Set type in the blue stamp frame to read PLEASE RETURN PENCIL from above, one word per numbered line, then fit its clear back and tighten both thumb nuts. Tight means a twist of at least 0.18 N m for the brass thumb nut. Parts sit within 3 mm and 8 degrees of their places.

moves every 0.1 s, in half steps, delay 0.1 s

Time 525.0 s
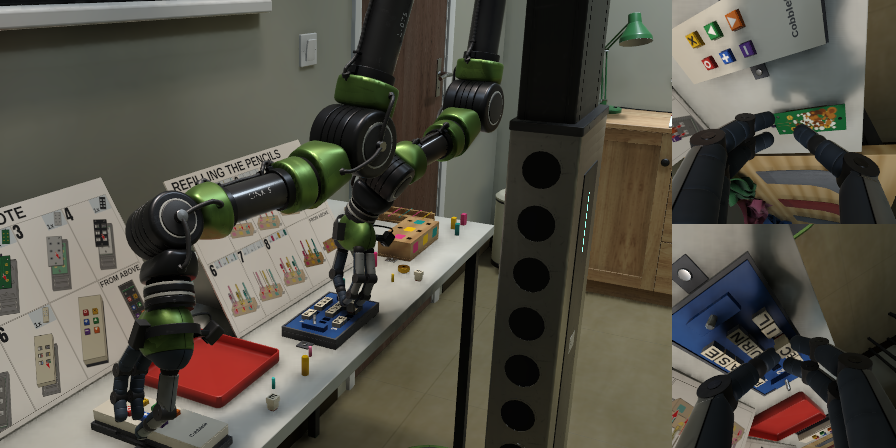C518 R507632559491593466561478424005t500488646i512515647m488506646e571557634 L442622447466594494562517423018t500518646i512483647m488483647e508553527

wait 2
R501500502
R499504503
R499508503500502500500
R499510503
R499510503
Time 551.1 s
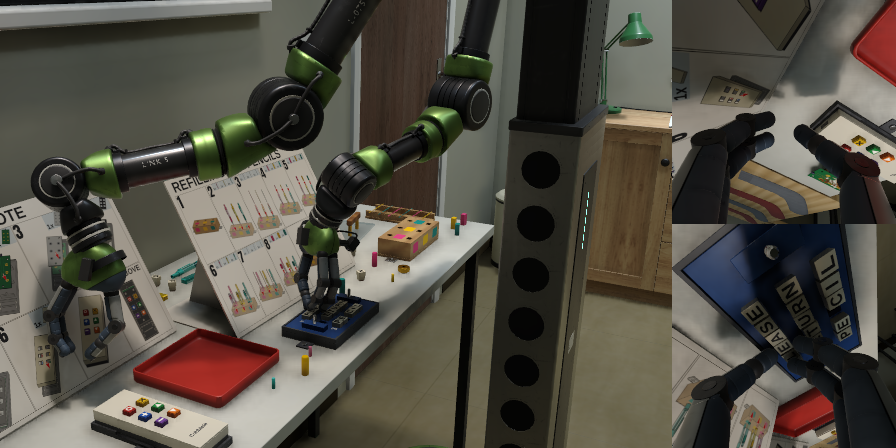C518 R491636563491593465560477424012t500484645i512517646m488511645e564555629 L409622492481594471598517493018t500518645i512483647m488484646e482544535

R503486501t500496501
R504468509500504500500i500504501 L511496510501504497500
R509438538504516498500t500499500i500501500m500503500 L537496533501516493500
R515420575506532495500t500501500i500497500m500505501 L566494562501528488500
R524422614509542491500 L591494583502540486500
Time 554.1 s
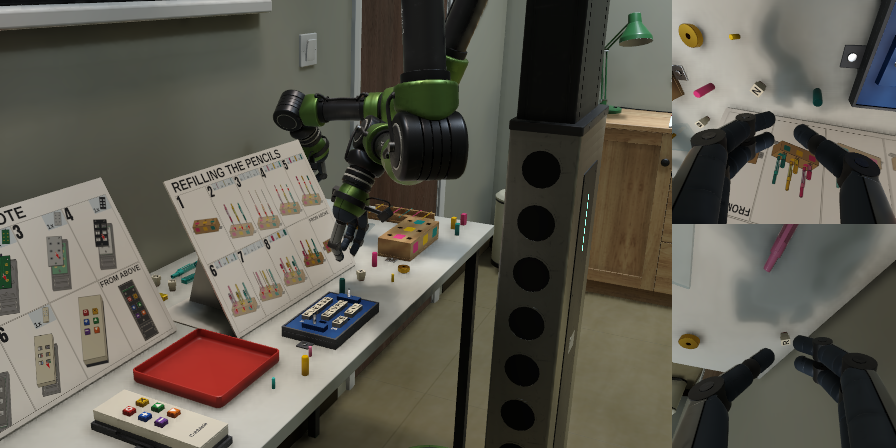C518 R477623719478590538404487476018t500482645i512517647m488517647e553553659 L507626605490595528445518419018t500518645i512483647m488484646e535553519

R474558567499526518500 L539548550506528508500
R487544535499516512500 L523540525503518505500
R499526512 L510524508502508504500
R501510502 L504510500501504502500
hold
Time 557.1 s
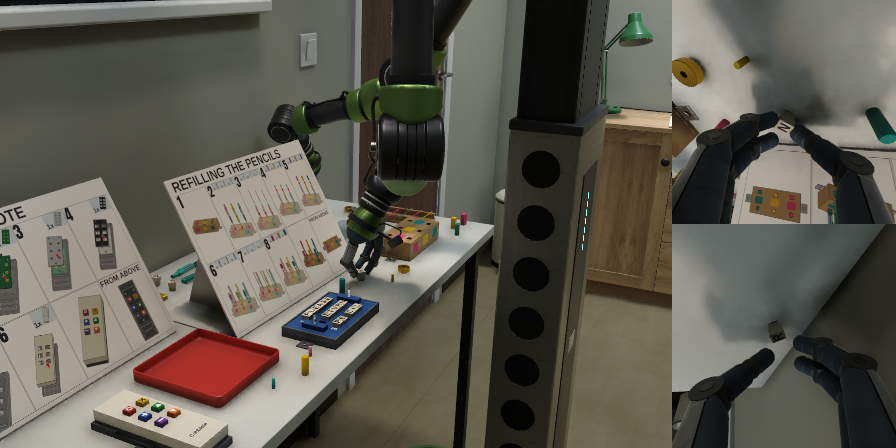C518 R472634730475587542403477490018t500482645i512517647m488517647e540546669 L513639613490594533431517430010t500514646i512486647m488488646e529555526

Lm500505500
Lt500498499i500501500m500501500
Lt500494498i500504499m500502499
hold
Li500505499
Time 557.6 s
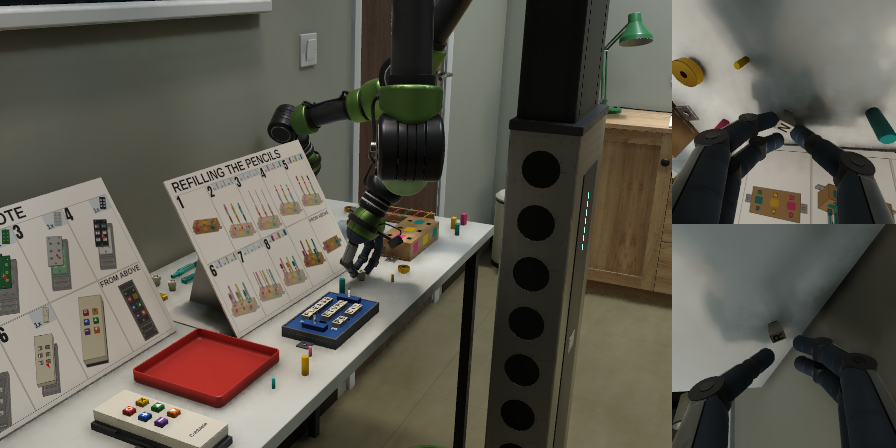C518 R472634730475587542403477490018t500482645i512517647m488517647e540546669 L513639613490594533431517430008t500514645i512486647m488494646e529555526

Lt500497499
Li500506498
hold
L502494499
L502482499
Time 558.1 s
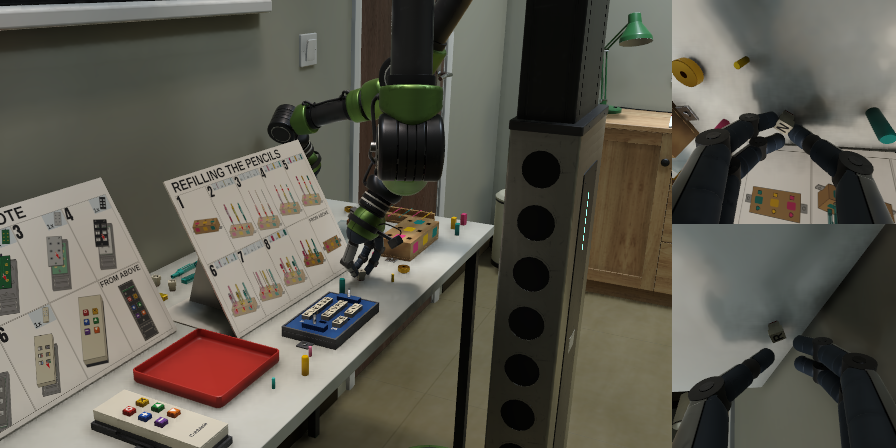C518 R472634730475587542403477490018t500482645i512517647m488517647e540546669 L513639613490594533431517430006t500513645i512486647m488494646e529555526

L501462497500486496500
L500438491502462490500
L499430474501436484500
L496438453498422481500
L495458432495418480500
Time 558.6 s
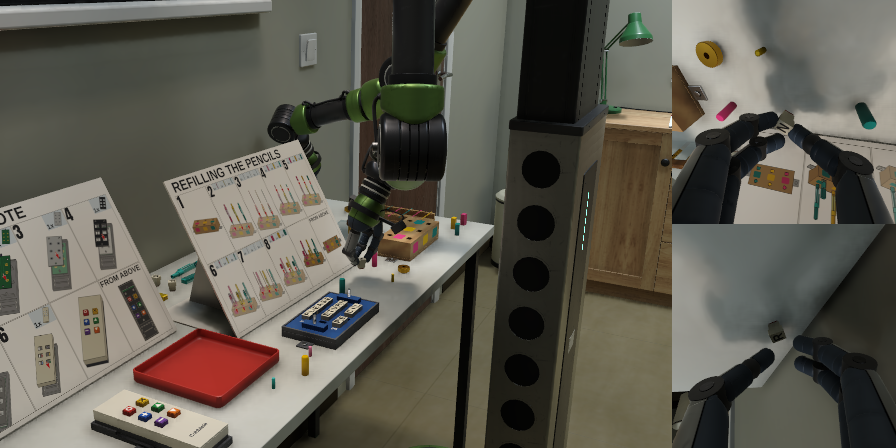C518 R472634730475587542403477490018t500482645i512517647m488517647e540546669 L513630612489594532444521419006t500513645i512486647m488494646e530555524

L493478419496416482500
L493490413497416484500
L492496411500414487500
L493498413502414490500
L494500415501414493500
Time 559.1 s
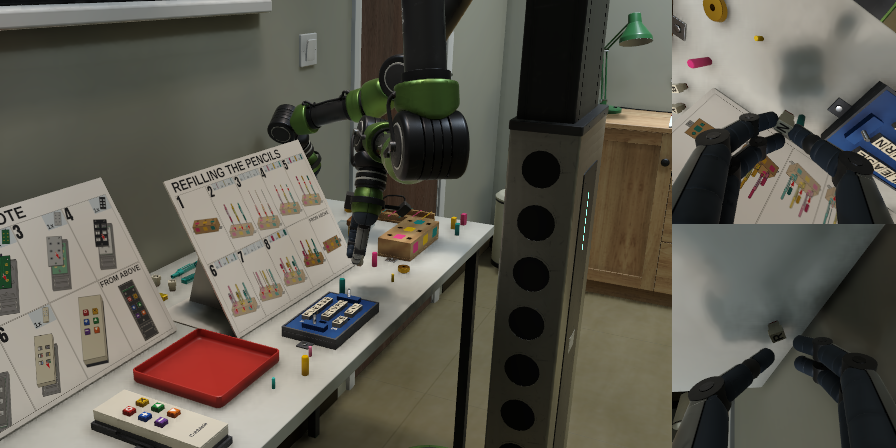C518 R472634730475587542403477490018t500482645i512517647m488517647e540546669 L511625596485596522503523403006t500513645i512486647m488494646e536552518

L494500417498414496500
L494500417495414498500
L493500419492414502500
L493500419490414502500
L493500419487414506500
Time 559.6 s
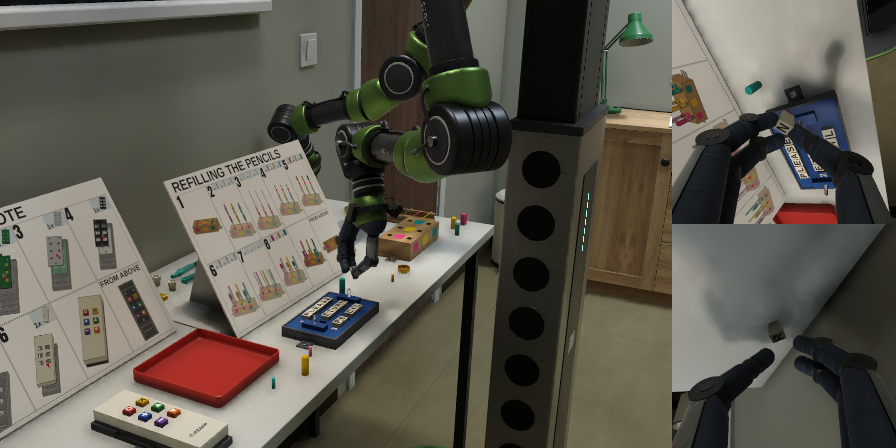C518 R472634730475587542403477490018t500482645i512517647m488517647e540546669 L509625579477597509560521423006t500513645i512486647m488494646e549548512

L493500419485416507500
L493504419484416508500
L493512422483416510500
L494522434485426511500
L496530453491444509500
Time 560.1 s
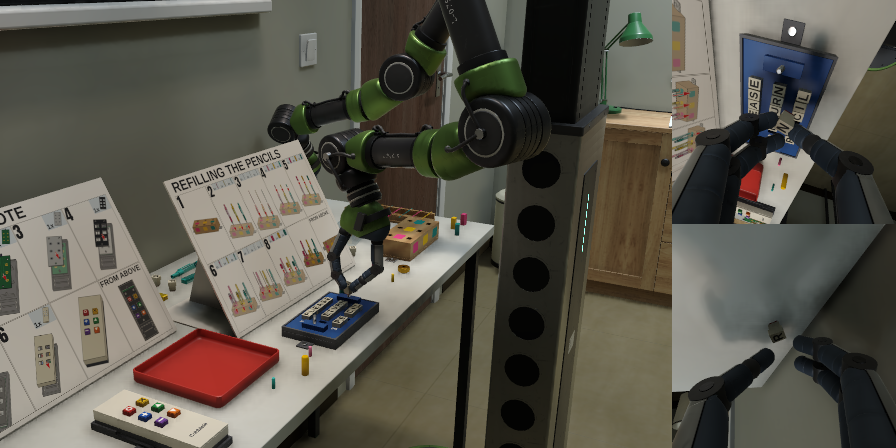C518 R472634730475587542403477490018t500482645i512517647m488517647e540546669 L507626561475596484593519469006t500513645i512486647m488494646e563546517

L499530474495466504500
L500526487497482503500
L502518495
hold
hold
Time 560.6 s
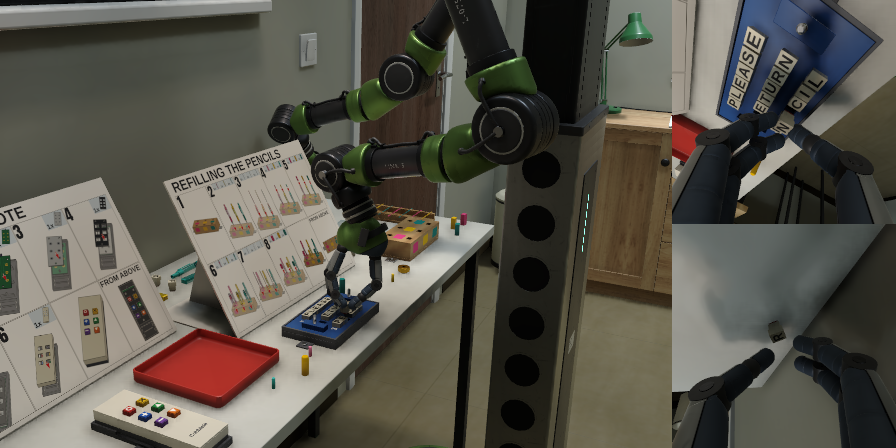C518 R472634730475587542403477490018t500482645i512517647m488517647e540546669 L506631555477593473597522494006t500513645i512486647m488494646e567546522

hold
L500500500
hold
L500500500502500499500
R502502499 L502502499
R502506499 L502506499501500497500
R504510498499502503500 L502508499499500498500
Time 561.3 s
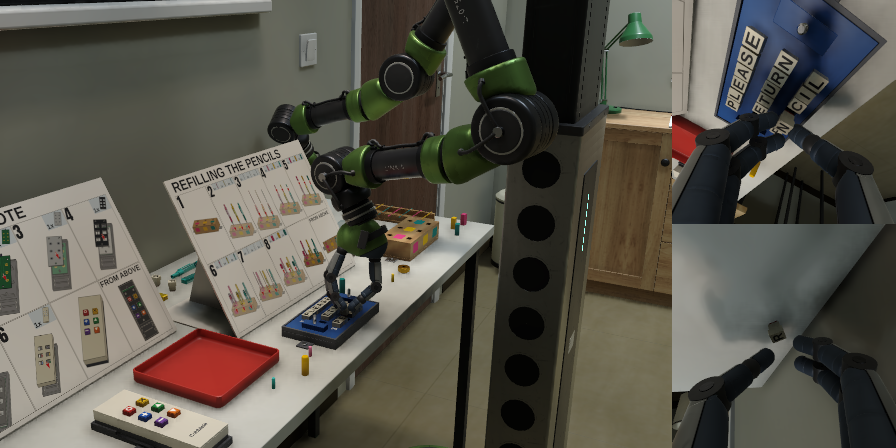C518 R472634730475587542403478490018t500482645i512517647m488517647e540546669 L506632555477594473597522494006t500513645i512486647m488494646e567546523

R504512498 L502510499
R504514498 L502510499499500498500
R502514499 L502512499
R500512500 L500512500
R502512499 L502512499
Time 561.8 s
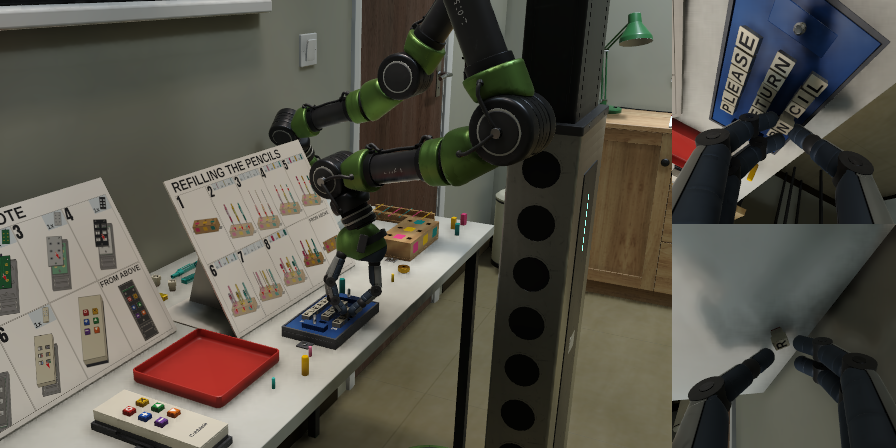C518 R473636730475587542403476491018t500482645i512517647m488517647e539546670 L506634555478594473598521494006t500513645i512486647m488494646e566547524

R502508499 L502508499
R502506499
R502498499 L502500499
hold
hold
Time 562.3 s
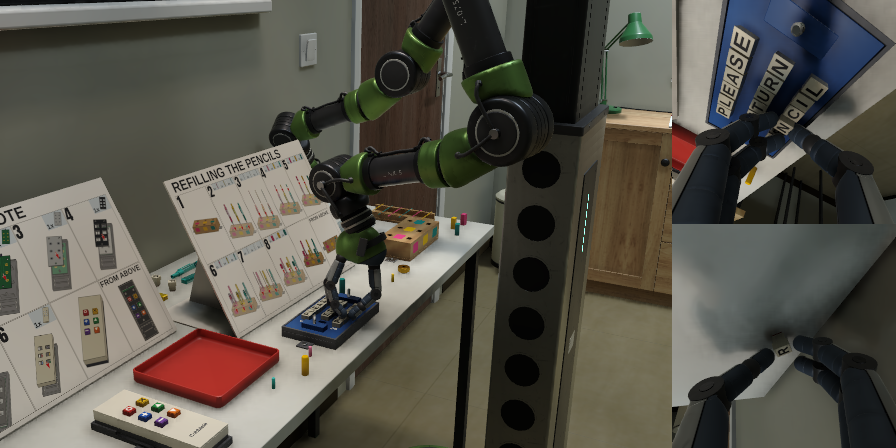C518 R473638730475587542403476491018t500482645i512517647m488517647e537545670 L506635555479594473598521494006t500513645i512486647m488495646e566547524

hold
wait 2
Rt500503500i500497500m500497500 Lt500498500
Rt500505500i500495500m500495500 Lt500499500i500502499
Rt500505500i500495500m500495500 Lt500501500i500499500
Rt500505500i500494500m500495500 Lt500501499i500498500m500498500
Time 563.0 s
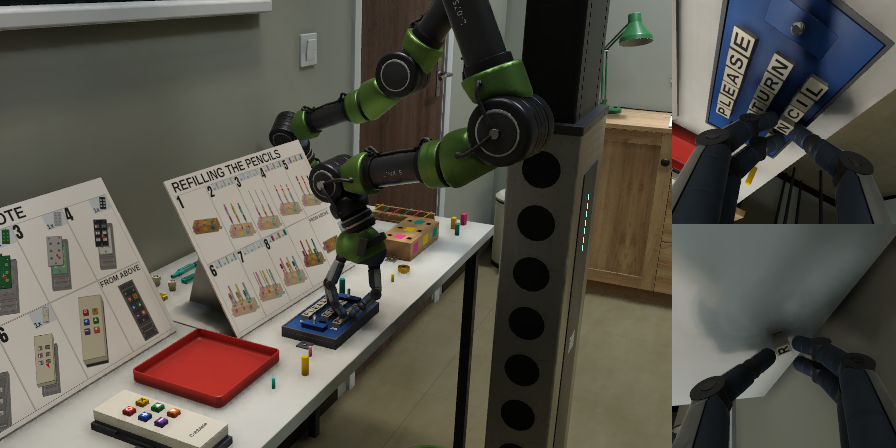C518 R473638730475587542403476491014t500484646i512515647m488515647e538545670 L506635555479594473598521494006t500514646i512486647m488495646e566547524

Rt500500499i500499500m500495500 Lt500503499i500497500m500496500
Rt500499500m500495500 Lt500504500i500496500m500495500
Rm500495500
Rm500495500 Lt500501500
Rt500503499i500496499m500499499 Li500497500
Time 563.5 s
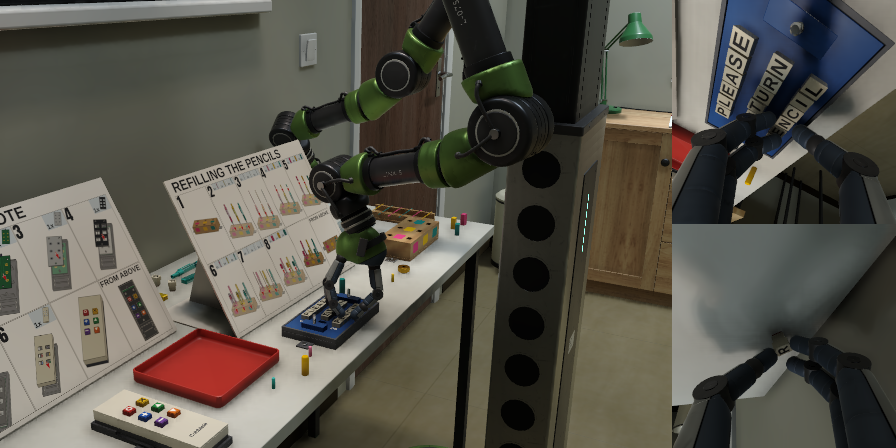C518 R473638730475587542403476491009t500485646i512514647m488508647e538545670 L506636555479594473598520494013t500517645i512483646m488490645e566547524

Rt500505498i500495498m500498498 Li500496500
L500498500
Rt500505498i500494498 L500490500i500496501
L500476500498498501500
Rt500504499 L484454485488486508500m500498500
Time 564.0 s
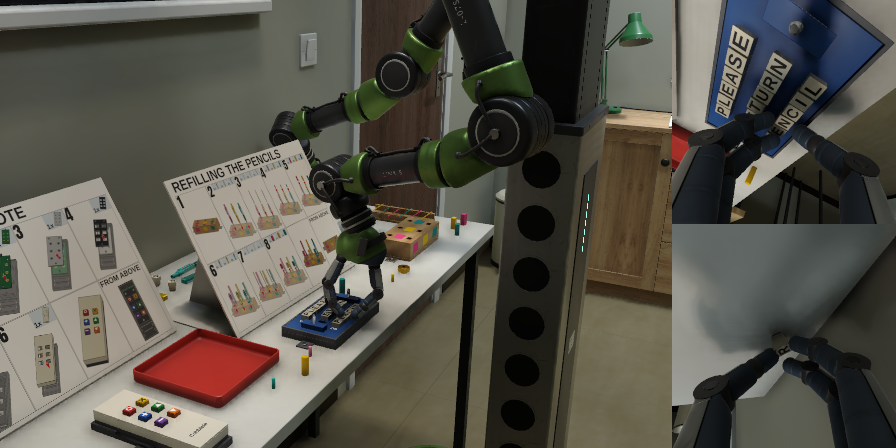C518 R473638730475587542403476491006t500486645i512513647m488505645e538545670 L506635555479594473598520494014t500517645i512482646m488490646e566547524

L465436463476470515500i500502500m500495500
R500488500 L445442444464452523500t500501501i500503500m500494501
R501476497 L434464434459438526500
R509448482499488494500 L419490434458430524500i500502500
R523420459496474486500 L403502439462426522500
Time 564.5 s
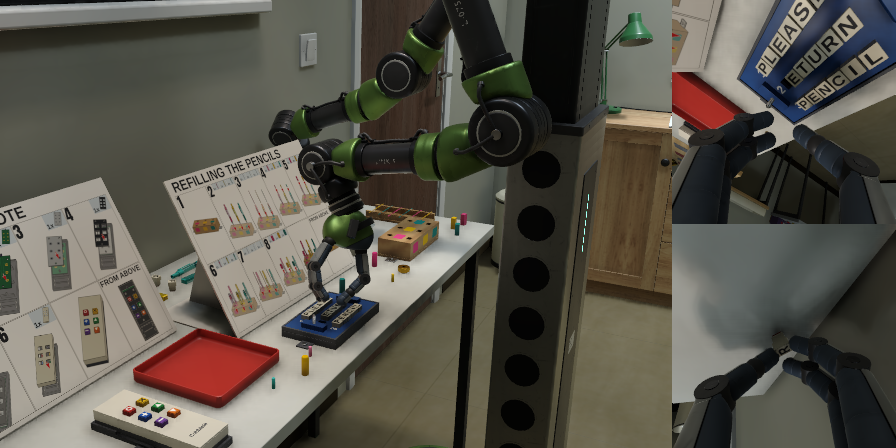C518 R473637730475587542403476491006t500487645i512514647m488505645e539545670 L499625547478586453594531512018t500518645i512482647m488485646e566549529

R543416425493462481500 L410504438470440516500
R561432394493456479500 L430502435480462509500
R574454373493452479500 L454500440490486502500
R579468362492448482500 L471498452497504499500
R578478360492448482500 L481496463503514497500
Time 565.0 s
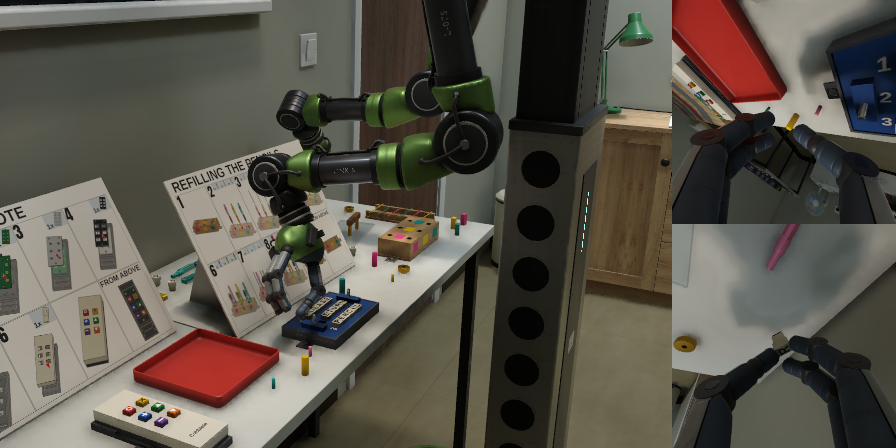C518 R481623714476592532406487468005t500487645i512514647m488505645e556555658 L483625534491573432581545537018t500518646i512483647m488484646e554555544

R575484357490448483500 L482496471505520496500
R563494356491448485500 L484496474506520493500
R553502352490446487500 L485496478506520493500
R540512349488446488500 L485496478507522492500
R535518347489446490500 L486494474509526491500
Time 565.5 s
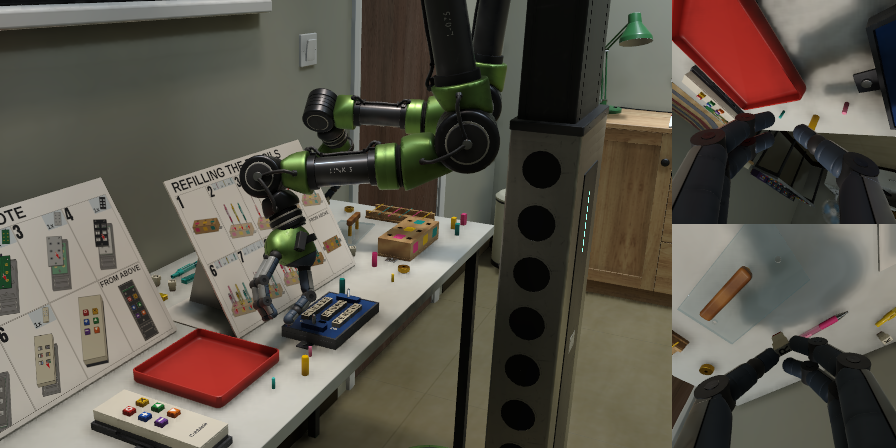C518 R494620685478596517423494437005t500487645i512513647m488505645e578558649 L478625528486575435587541529018t500518646i512483647m488484646e554555547

R547512355488446492500 L476494463514532487500
R569498362489444494500 L463494449518538483500
R583484369487444495500 L443494429524540480500
R584474371488444497500 L429494414527538481500
R560480364486444498500 L413492397526532484500
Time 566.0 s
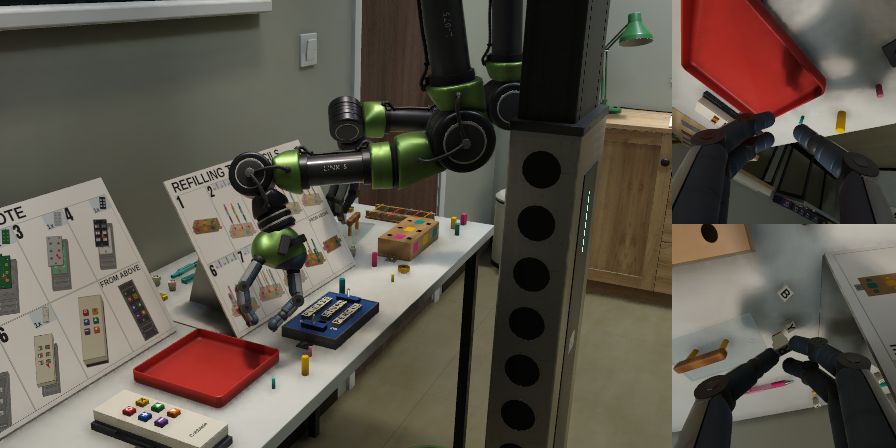C518 R505621655480598502452492413005t500487645i512513647m488505645e593558650 L472624519481583448595529512018t500518646i512483647m488484646e550556551

R532490355487444500500 L401492387525526488500
R502500347485446500500 L394494380521520493500
R482508343486446502500 L391494379515514495500
R471512342485446505500 L391494379512510497500
R468514341485446507500 L392494380508506498500
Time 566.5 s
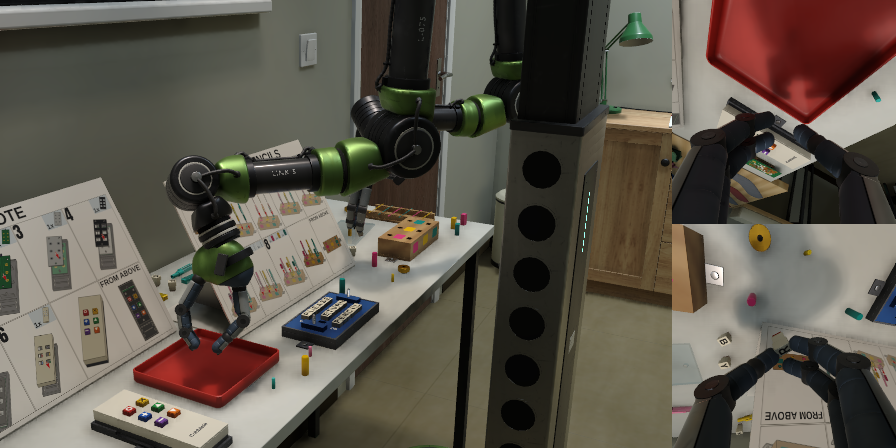C518 R511619625482597487488484402005t500487645i512513647m488505645e595557655 L452623497480592467598520498018t500518646i512483647m488484646e525558548

R466514341485446509500 L395492383504504500500
R467512343485446509500 L400492390503504503500
R467512343484446512500 L421492411
R467512343484446512500 L445494437
R467514343483448517500 L471494467501502502500
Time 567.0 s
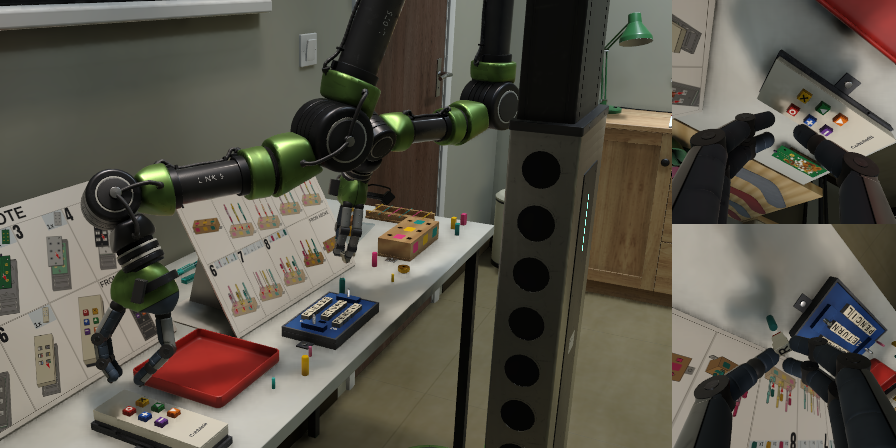C518 R504622592485595471526476407005t500487645i512513647m488505645e582558649 L429623474479594472598520495018t500518646i512483647m488484646e498551532

R468514345483448517500
R470520353484452518500
R473528365484456518500
R479534397487466515500
R489534433490476511500
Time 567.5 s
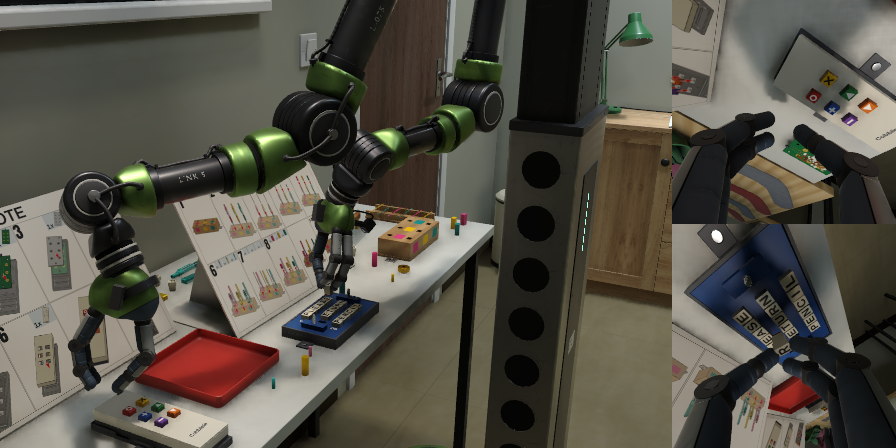C518 R496626561487589457559472425005t500487645i512513647m488505645e571557636 L426622470479594473598521494018t500518646i512483647m488484646e493548529

R495528465
R500522485
R503514497
L503498501
hold
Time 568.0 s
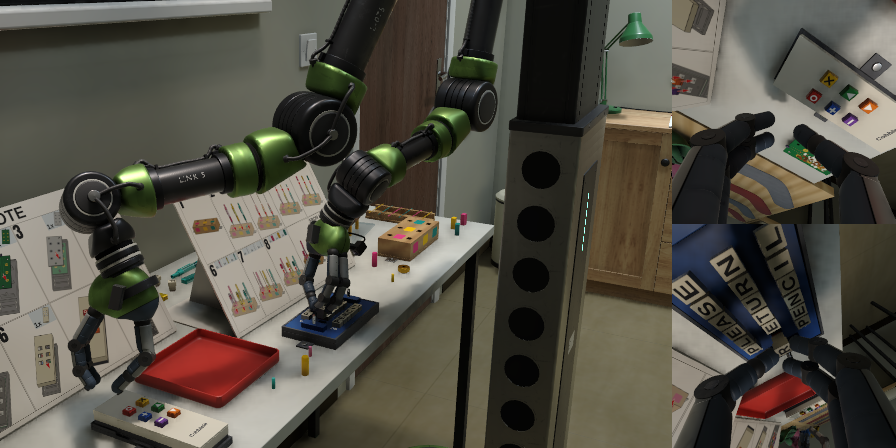C518 R495632552488587452568472432005t500487645i512513647m488505645e567556631 L426622470479594473598521494018t500518646i512483647m488484646e494549529

hold
hold
hold
hold
L503496501
L503496503
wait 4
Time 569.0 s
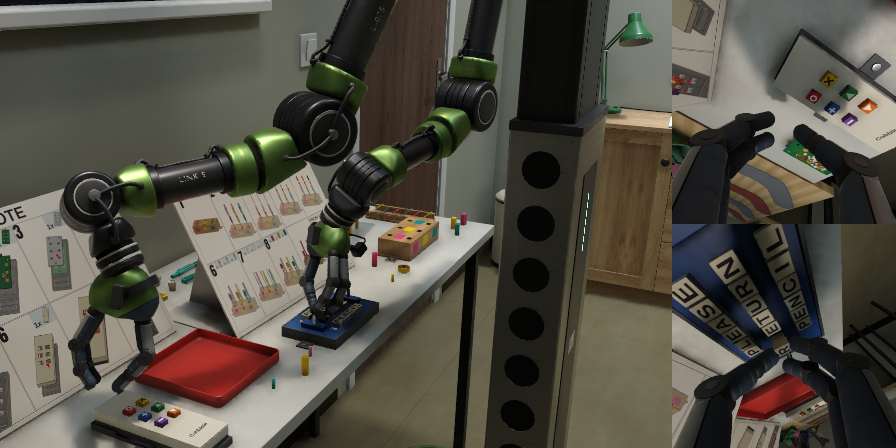C518 R495632552488587452568472432005t500487645i512513647m488505645e567556631 L426622470479594473598521494018t500518646i512483647m488484646e494549529

R501500502
R501504502
R501506502500498500500
R503508501
R503508501
R503508501
R503508501
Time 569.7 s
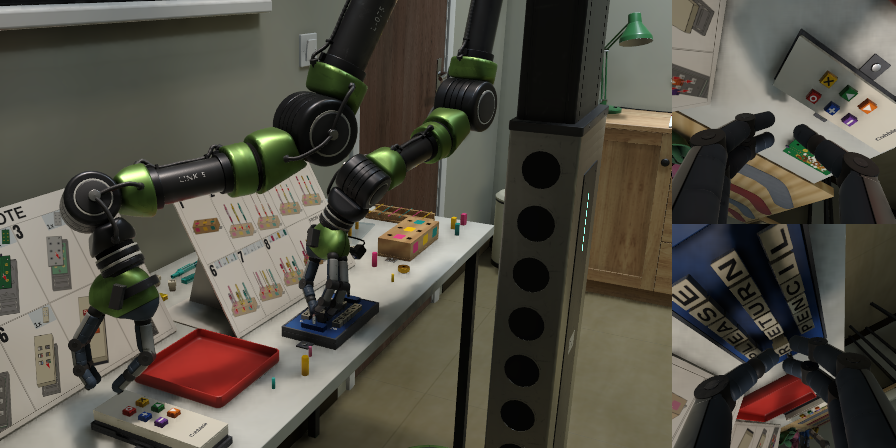C518 R494633553489587452569472433005t500487645i512513647m488505645e567556631 L426622470479594473598521494018t500518646i512483647m488484646e494549529

R503508501
R503506501
hold
hold
hold
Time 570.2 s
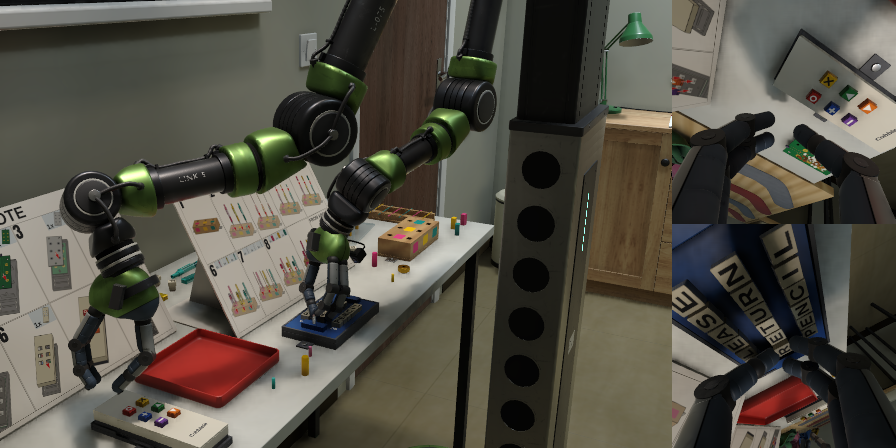C518 R495635553489587452569472433005t500487645i512514647m488505645e567556631 L426622470479594473598521494018t500518646i512483647m488484646e494549529

Rt500502499i500496499
Rt500501500i500499500
Rt500499500i500501500m500501500
Rt500497500i500502500m500503500
Rt500495500i500504499m500505500
hold
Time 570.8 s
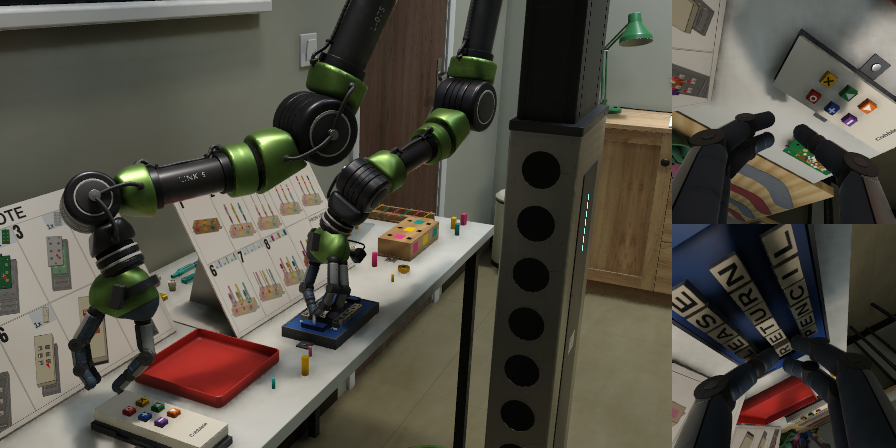C518 R495635553488587452569472433007t500486645i512515648m488506645e567556631 L426622470479594473598521494018t500518646i512483647m488484646e494549529

Rt500495500
Rt500495501
R501496502t500494501 L499496494
R501486502t500494502i500502501 L491496480
R503472505497510497500t500493502i500501501 L484496466
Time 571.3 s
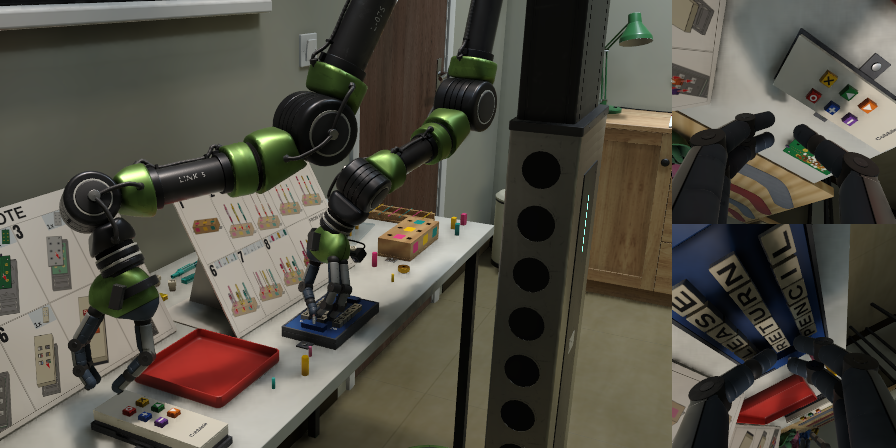C518 R495635553488587452569472433013t500484644i512518647m488510645e567556631 L425622469479594473598521494018t500518646i512483647m488484646e494548529

R505456515491532485500 L480498456
R509448529486556474500t500499501i500499500m500504501 L480498456
R516454548486572465500t500503500i500498499m500506501 L485498463
R520468561488576459500 L489496472
R522480571490578459500m500504501 L491496476
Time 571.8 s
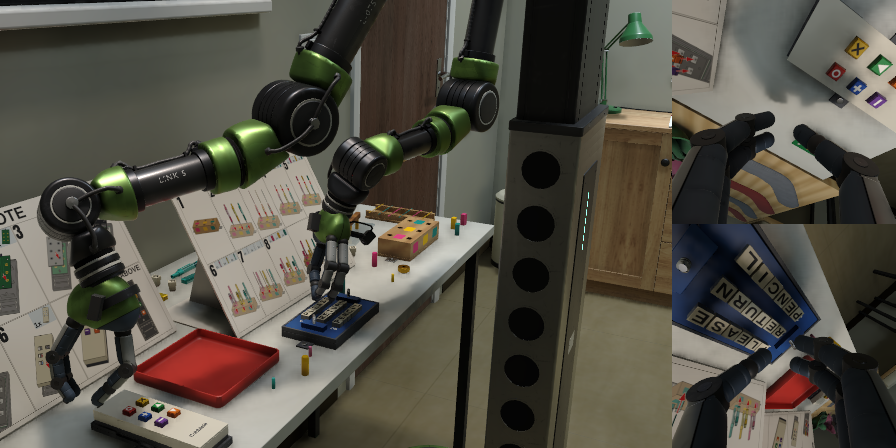C518 R495627556486585450546461421019t500479646i512519647m488512645e568557634 L421622462479594473598521494018t500518646i512483647m488484646e487543523

R523488573491578458500 L493496481
R524492575493580457500
R524494575493580457500m500501500 L499498494
R524494575494580459500
R523494573495580460500
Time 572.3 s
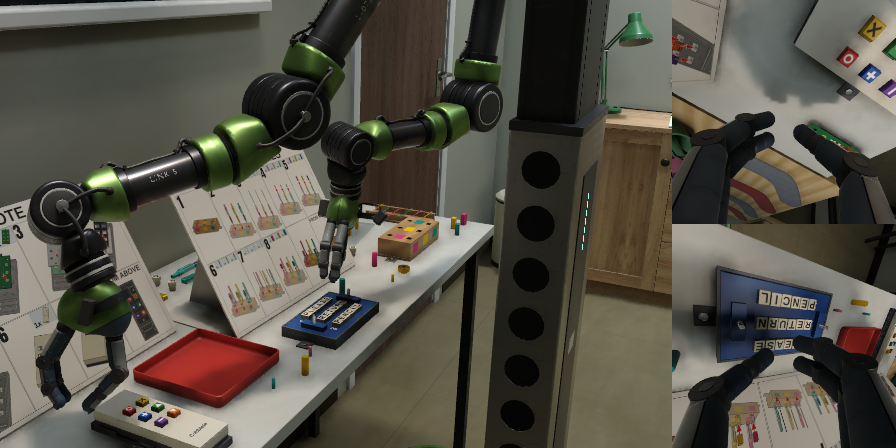C518 R500624573483587453477450416019t500481646i512518647m488516646e571558639 L419622458479594473598521494018t500518646i512483647m488484646e484540520

R522496576496580462500
R522496576496582462500
R522496576495582465500
R524496575495582465500
R524496575496582467500
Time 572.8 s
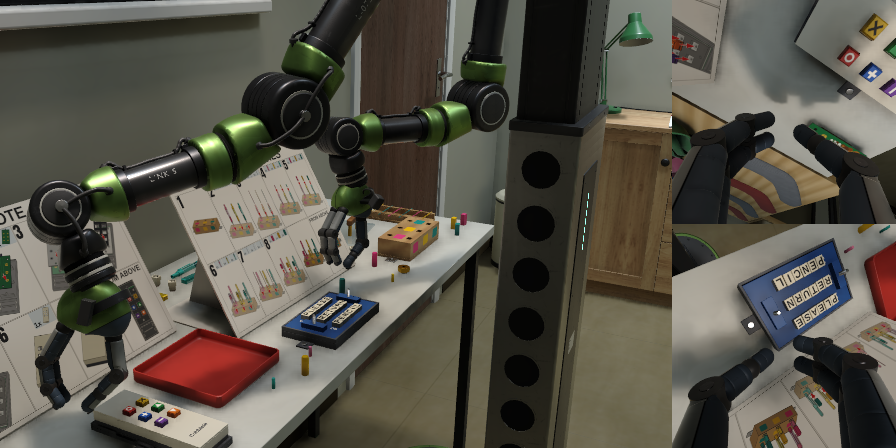C518 R504623588481590460424461449019t500481646i512518647m488517646e575558645 L419622458479594473598521494018t500518646i512483647m488484646e483540520

R524496575496582467500
R524496575496584469500
R522496576497584470500
R524496575499584470500
R521496574500584471500
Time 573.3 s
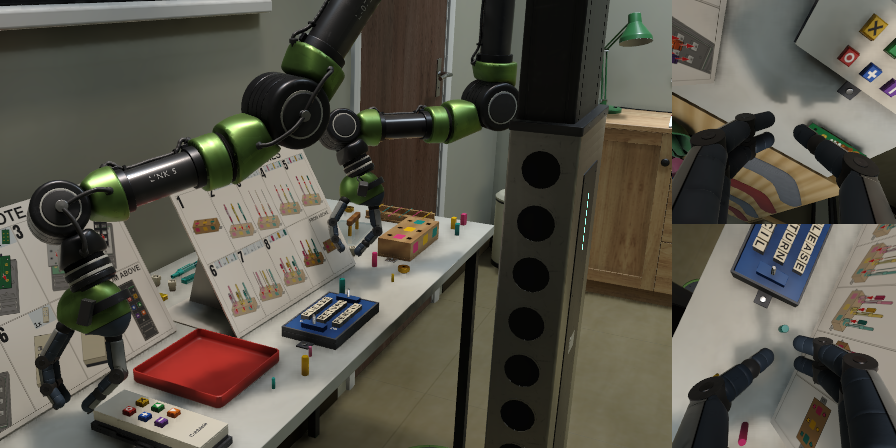C518 R509623604480593469402481504019t500481646i512518647m488517646e583558649 L419622458479594473598521494018t500518646i512483647m488484646e483540520

R523496573502584471500
R523496573503586472500
R521496574503586474500
R523496573502586475500
R520496572502586477500
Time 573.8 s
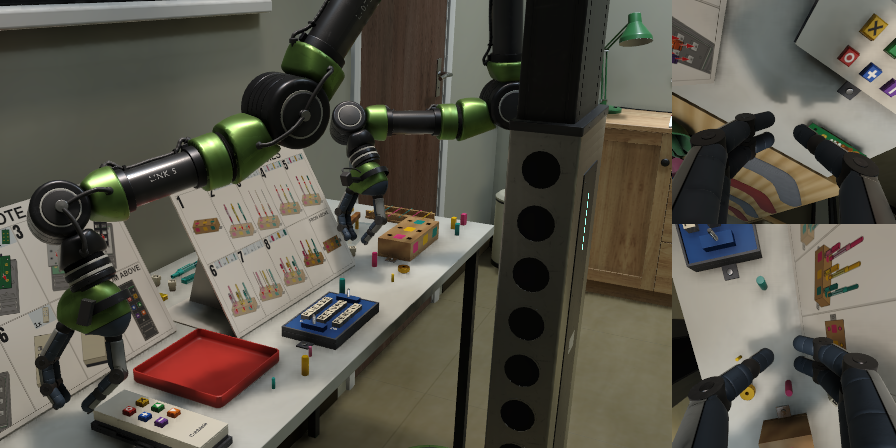C518 R513622620485597481420499560019t500481646i512518647m488517646e592558649 L419622458479594473598521494018t500518646i512483647m488484646e483540519

R521494570504586476500
R521496570505586478500
R519496570506586480500
R519496570507588481500
R518496571509588481500
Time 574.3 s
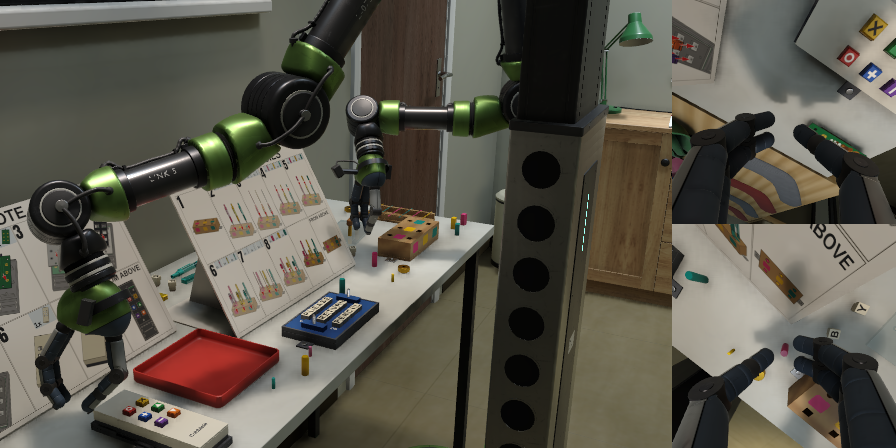C518 R517621635492599491471507595019t500481646i512518647m488517646e600556646 L419622458479594473598521494018t500518646i512483647m488484646e483540519

R517498569509588482500
R515498570509588482500
R512500569510588484500
R507500572509588487500
R502502572510588489500
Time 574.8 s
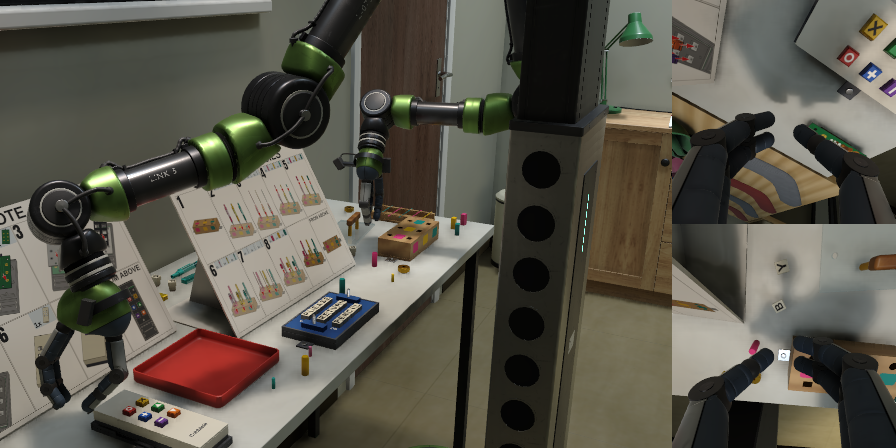C518 R520621649503600498534501594019t500481646i512518647m488517646e606555640 L419622458479594473598521494018t500518646i512483647m488484646e483540519

R499502573511588490500
R494502573510588493500
R490504573509588496500
R486506575508588498500
R482508575509588500500
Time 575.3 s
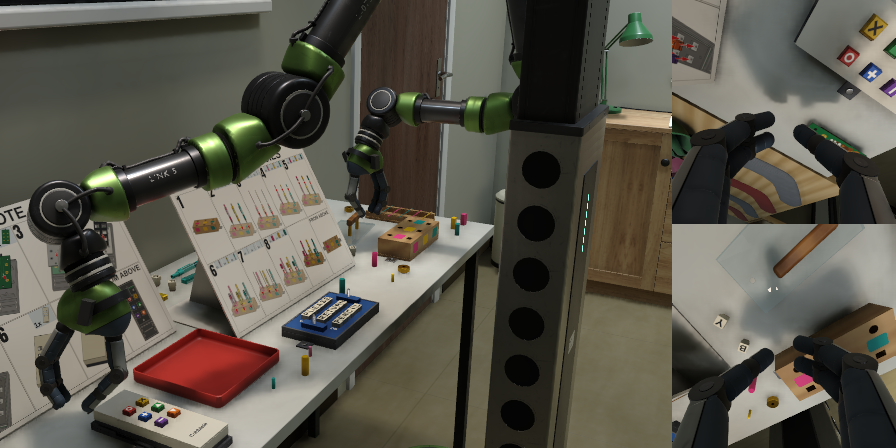C518 R519622664509600500583492555019t500481646i512518647m488517646e606554636 L419622458479594473598521494018t500518646i512483647m488484646e483540519

R478510576509588505500
R476512577508588507500
R474516578506588513500
R475520574504582514500
R479524560504566514500
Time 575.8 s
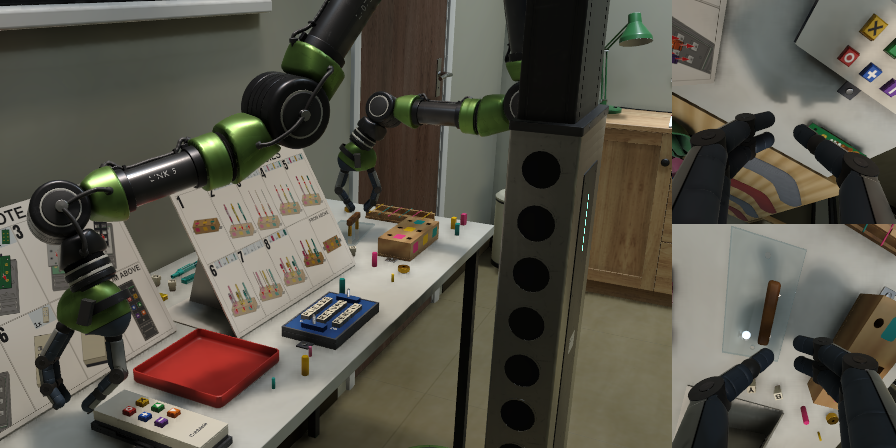C518 R514624680505600499600495494019t500481646i512518647m488517646e602555635 L419622458479594473598521494018t500518646i512483647m488484646e483540519

R487522543504546509500
hold
hold
R502502504
hold
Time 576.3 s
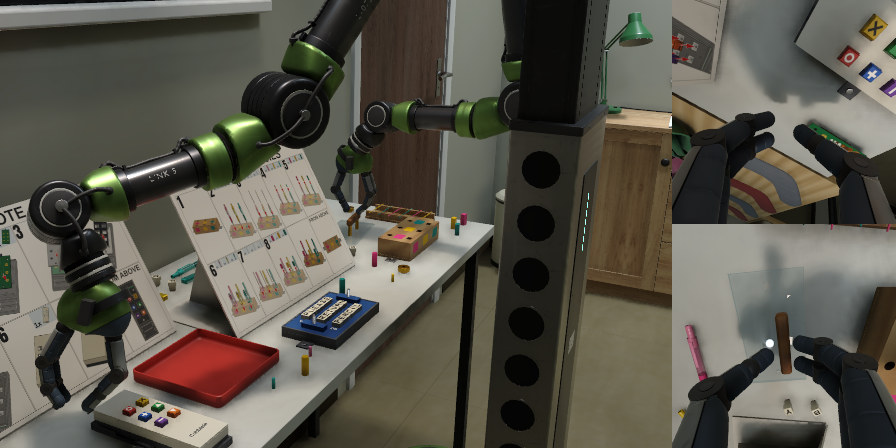C518 R511628687500600500595500468019t500481646i512518647m488517646e600556636 L419622458479594473598521494018t500518646i512483647m488484646e483540519

hold
Rt500498499i500502500m500503500
Rt500493499i500508500m500508500
Rt500493500
Ri500506500
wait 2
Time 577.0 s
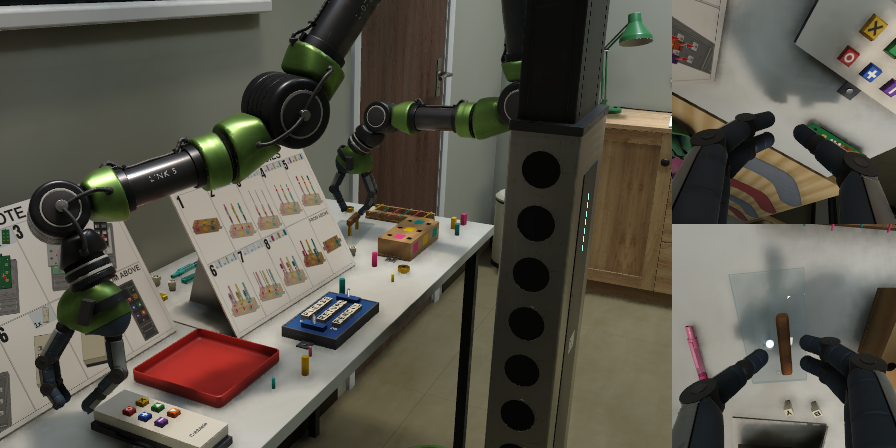C518 R511628687500600500595500468032t500475645i512524647m488524646e600556636 L419622458479594473598521494018t500518646i512483647m488484646e483540519

hold
R503508501500502500500
R504516500
R504526498
R504532498
R503526501
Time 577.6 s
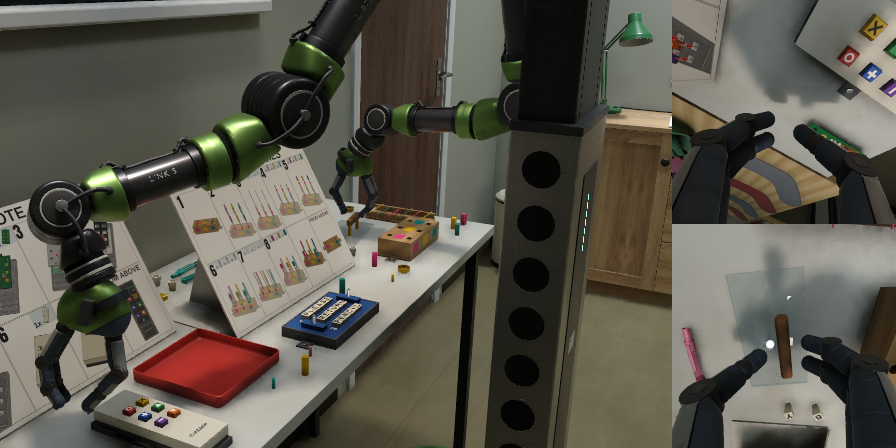C518 R512630687500600500595500468033t500474646i512525647m488525646e600556636 L419622458479594473598521494018t500518646i512483647m488484646e483540519

R503516501499500503500
hold
hold
hold
Rt500503500i500498500m500498500
